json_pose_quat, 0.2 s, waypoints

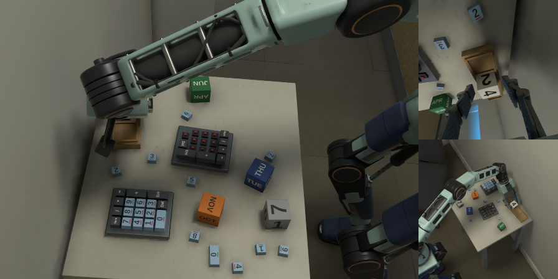R 696 31 56, 6 -56 -82, 100 10 1, 64. Camera 564 632 800, -4 -58 -81, -100 -3 6
{"arm": {"position": [0.696, 0.031, 0.056], "rotation": [0.223, 0.642, 0.707, -0.196], "gripper": 0.064}}

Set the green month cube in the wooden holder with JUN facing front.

{"arm": {"position": [0.696, 0.031, 0.065]}}
